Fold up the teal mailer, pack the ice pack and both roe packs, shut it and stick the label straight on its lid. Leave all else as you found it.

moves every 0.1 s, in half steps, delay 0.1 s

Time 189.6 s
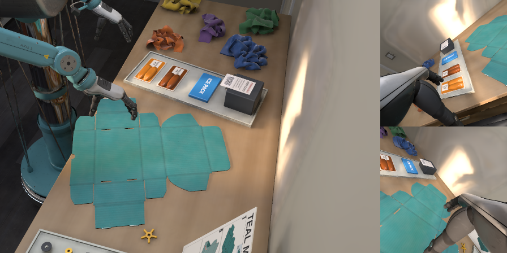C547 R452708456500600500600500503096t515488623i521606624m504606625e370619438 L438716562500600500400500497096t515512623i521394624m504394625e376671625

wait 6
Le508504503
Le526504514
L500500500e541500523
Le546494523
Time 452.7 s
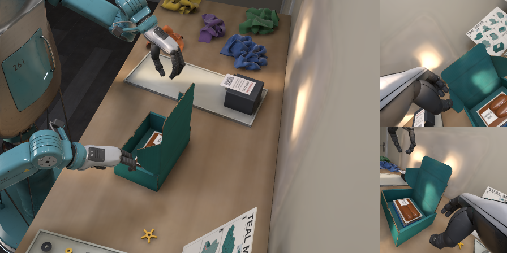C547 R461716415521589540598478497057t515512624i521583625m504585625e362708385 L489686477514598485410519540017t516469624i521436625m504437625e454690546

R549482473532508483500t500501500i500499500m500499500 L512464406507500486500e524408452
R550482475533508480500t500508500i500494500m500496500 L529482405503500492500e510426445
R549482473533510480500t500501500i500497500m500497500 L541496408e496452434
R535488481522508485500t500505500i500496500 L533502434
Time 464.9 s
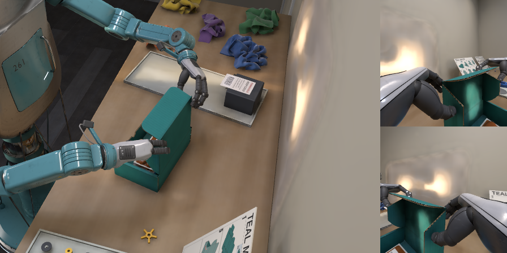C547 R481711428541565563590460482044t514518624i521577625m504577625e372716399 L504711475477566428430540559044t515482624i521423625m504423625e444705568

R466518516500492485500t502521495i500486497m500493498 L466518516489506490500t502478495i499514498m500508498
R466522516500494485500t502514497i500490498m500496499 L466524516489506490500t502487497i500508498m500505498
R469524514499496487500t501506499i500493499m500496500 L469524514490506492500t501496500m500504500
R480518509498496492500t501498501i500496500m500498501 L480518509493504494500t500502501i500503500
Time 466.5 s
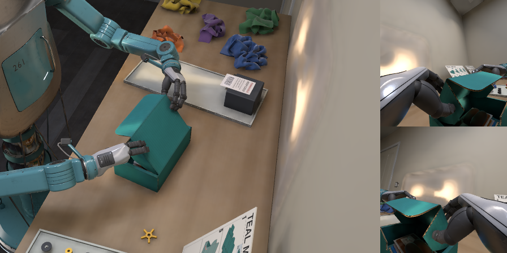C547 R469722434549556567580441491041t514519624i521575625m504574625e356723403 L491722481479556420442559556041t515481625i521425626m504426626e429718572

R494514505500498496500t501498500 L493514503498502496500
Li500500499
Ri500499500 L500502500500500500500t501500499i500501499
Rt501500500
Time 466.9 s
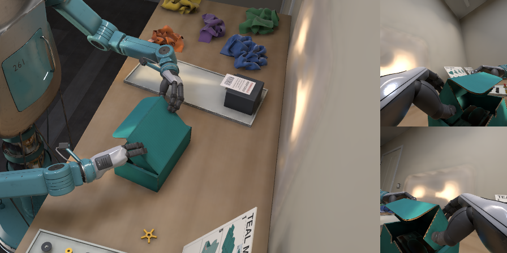C547 R468724435549555567579440492043t514517624i521575625m504575625e355724405 L490724481479555419443561556043t515483624i521425625m504425626e428719571

R500500500t501503500i500498500m500499500 Li500500499m501499500
R499496498499492512500i500499500 L510502513506492504500i500499500m501499499e505490520
R500494496496486524500t501500500i500501500m500501500 L523506525514484507500t501501500i500498500m500498499
R500492496493484532500t500497500i500503500m500503500 L521506521521478508500
R497492495492484535500i500502500m500502500 L510504507524476509500t500502500i500498500m500497500
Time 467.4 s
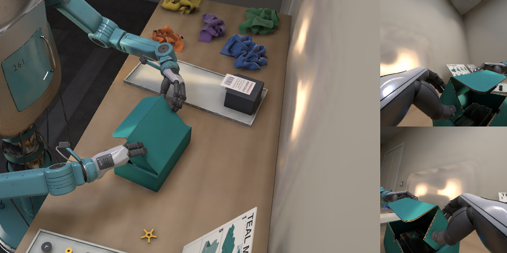C547 R467723434538562569586449498043t515519624i521576625m504576625e359719398 L493725485484560422437555555045t516483624i521423625m504424625e429717577

R498492496494490534500t501493500i500505500m500506500 L503502497526474508500t499502501i500498501
R497490499495496533500t501497500i500502500m500502500 L501502493526474508500t499503501i500497501m500497501
R497490503495502531500t500494500i501507499m500507499 L502500495523472507500
R498488505494506529500t500498500i501504499m500503499 L505502496524472509500t500502500i500498500m500498500
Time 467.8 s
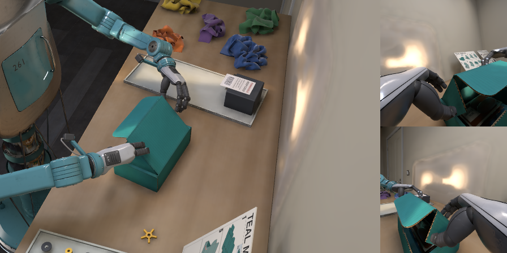C547 R466722434518571568596471505053t515513624i521581626m504582626e366712391 L494726484493573432424541551051t515486625i521420626m504421625e431713582

R498488505495508527500t500494500i500506500m500507499 L505502496524472509500t500502500i500498500m500498500
R498488505497508526500t500498500i500501500m500502500 L505502496526472508500
R498490505497510526500t500494500i500504500m500506500 L505504496526472508500t500503500i500498500m500497500
R496490506495510527500t500497500i500501500m500502500 L505504497526472508500t500502500m500498500
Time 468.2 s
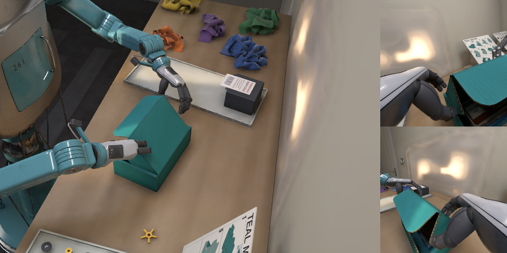C547 R465720435507576565600491500064t515509624i521586625m504589625e371708389 L495727484501584446413527541055t515488625i521418626m504419625e432715575

R495492504495508527500t500493500i500505500m500505500 L503514497521476508500t500502500i500498500m500497500
R495492504497508526500t500497500i500502500m500501500 L499526494518482505500i500498500
R495494504495510527500t500494500i500506500m500505500 L499532494511490504500t500501500m500499500
R496494506495510527500t500498500i500502500m500501500 L499532494
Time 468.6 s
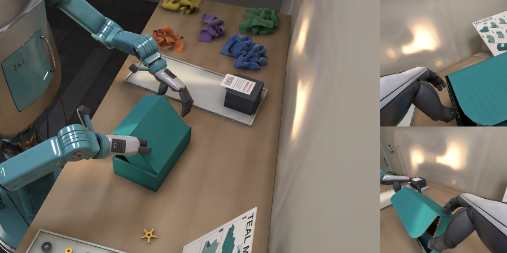C547 R464718435498578562600508494074t515503624i521590625m504595625e375705389 L495730484504590458407518531059t515490625i521417626m504416625e432716569

R497494512490510527500t500494500i500505500m500504500 L497522495
R501496522484512527500t500497500i500502500m500500501 L497516497502500499500t501500500
R511500533474510521500i500502500
R517500541466508513500t500501500m500496501 Lt500502500
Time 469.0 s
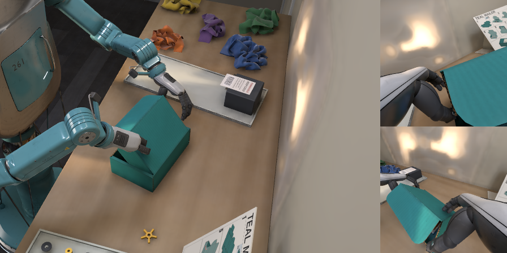C547 R463717438487581557595526484084t515498624i521595625m504601624e383701390 L495733483504591459406517529059t515490624i521416626m504416625e432717568

R519500546464508508500t500501500m500494501
R520500548464506508500t500504501i500497501m500498501
R521500550464506508500t500508501i499494501m500497501
R521500550463506506500
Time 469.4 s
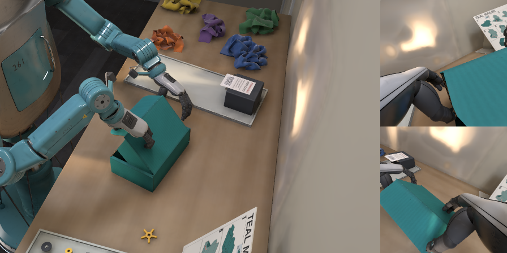C547 R467717445484592536592527471083t515499624i521595625m504599625e397696397 L495733483504591460406517529059t515490624i521416626m504416625e432717568

R521500550463506506500t501505500i500494500m500498500
R518502549465506505500e556462560
R511508534473504490500t501502500i501495500m500499500e530478530
R501516517482502475500t500503500i501494500m500498500
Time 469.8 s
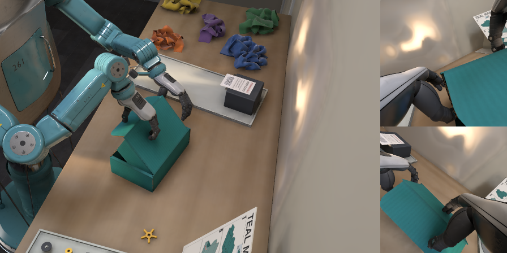C547 R471717455482598509589520458074t515505625i520591625m504597626e410688410 L495733483504591460406517529060t516490624i521416626m504416625e432717568

R495520504488500468500t500504500m500497500 Lt499502501
R495522503487498466500t500505500
R495522504487498466500t500505500i500497500m500497500
R497522503489498466500t500505500i500497500m500497500 Lt499503500
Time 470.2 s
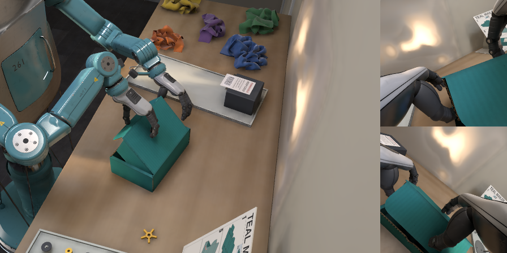C547 R471720456502600499590498457068t515507625i521586625m504594626e408691408 L495733483504591460406517529059t515490625i521416626m504416625e432717568

R496522502489498466500i500496500m500496500
R496524502489498466500t501505500i500496500 Lt499504500
R496528502489498466500i500496500m500497500
R495530503487496466500t500505500i500496500m500497500e480522494 Lt499504500
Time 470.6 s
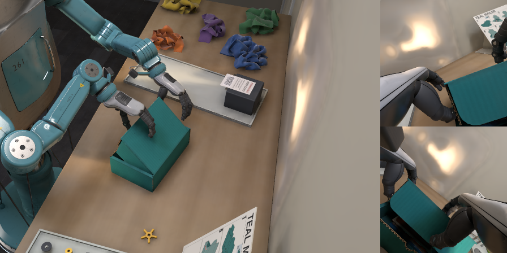C547 R471723456527596490586472458061t514511625i521583625m504591626e404696406 L495733483504591460406517529059t515490625i521416626m504416625e432717568

R493534503488496468500t500505500i500496500m500497500e480520496
R489536505489498472500t500505500i500496500m500497500e480524500
R490530507496500491500t500505500i500496500m500497500e489518505
R493522508501500513500t500505499i500495499m500497499
